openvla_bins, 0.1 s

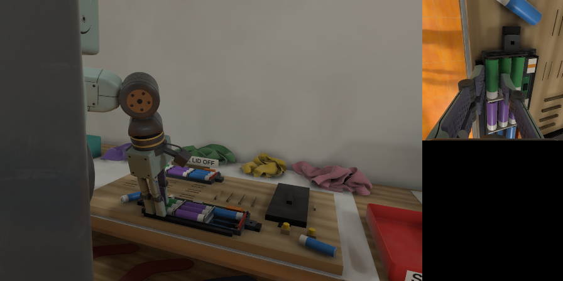R -113 134 625, 5 88 47, 35 -46 82, 24. Base. Camera 316, 5 -98 -20

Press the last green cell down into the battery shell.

128 128 128 128 128 128 68 128 128 128
